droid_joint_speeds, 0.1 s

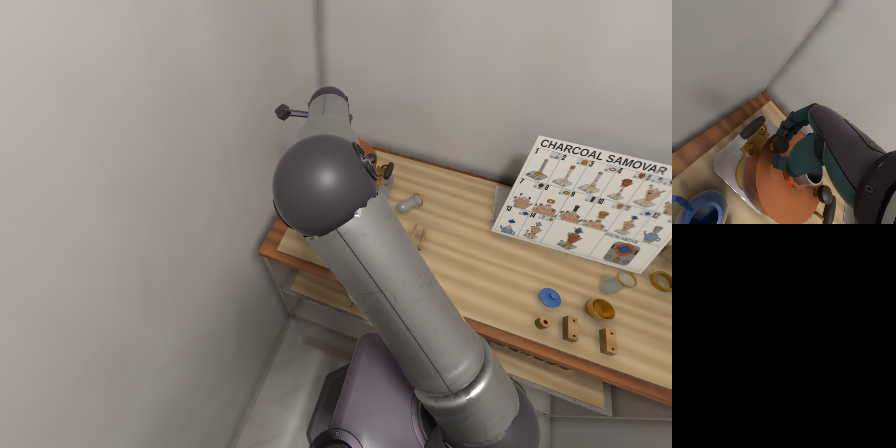R joints -66 52 -40 77 27 28 11, 568 408 251, -1 -1 -100, 96 27 -2, 29, tips 15 25 124, 24 69 126, 6 69 126, -10 40 59, -22 40 53. Torso joints 747. Base. Camera 5 180 856, 48 18 -86, 35 -94 0

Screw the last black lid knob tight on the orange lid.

[1.35, -0.15, 1.65, -0.15, 0.05, 0.12, -2.10, 0.70, 0.000, 0.000, 0.000, 0.000, 0.000, 0.000, 0.000, 0.000, 0.000, 0.000, 0.005, 0.014, -0.002, 0.002, 0.014, 0.000, 0.000, 0.000, 0.00]
